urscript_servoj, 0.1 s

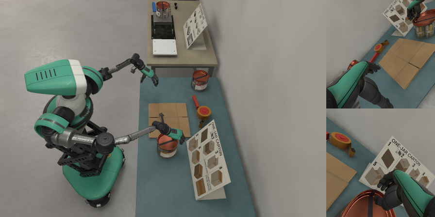R joints 93 1 -97 50 -125 46 -129, 703 80 897, 17 3 -99, 95 25 17, 22, tips 15 27 124, 21 65 125, 4 64 125, -12 64 122, -28 67 109. L joints -5 50 46 125 63 -94 3, 390 451 986, 0 0 -100, -100 0 0, 96, tips 15 12 123, 21 -106 124, 4 -106 125, -13 -107 122, -28 -104 102. Torso joints 230. Base. Camera 767 -756 2209, -13 63 -77, 97 25 4
servoj([1.6266, 0.0098, -1.6875, 0.8681, -2.1755, 0.8114, -2.2536]) # right
rq_move(196) # right
set_thumb([0.015, 0.027, 0.124]) # right
set_index([0.021, 0.065, 0.125]) # right
set_middle([0.004, 0.064, 0.125]) # right
set_ring([-0.012, 0.064, 0.122]) # right
set_little([-0.028, 0.067, 0.109]) # right
servoj([-0.0954, 0.8663, 0.7978, 2.1783, 1.1058, -1.6477, 0.0543]) # left
rq_move(0) # left
set_thumb([0.015, 0.012, 0.123]) # left
set_index([0.021, -0.106, 0.124]) # left
set_middle([0.004, -0.106, 0.125]) # left
set_ring([-0.013, -0.107, 0.122]) # left
set_little([-0.028, -0.104, 0.102]) # left
set_torso([0.230])
set_base([0.000, 0.000, 0.0000])

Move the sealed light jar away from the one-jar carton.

rq_move(213) # right
set_thumb([0.015, 0.030, 0.124]) # right
set_index([0.021, 0.061, 0.125]) # right
set_middle([0.004, 0.059, 0.125]) # right
set_ring([-0.012, 0.059, 0.122]) # right
set_little([-0.028, 0.062, 0.109]) # right
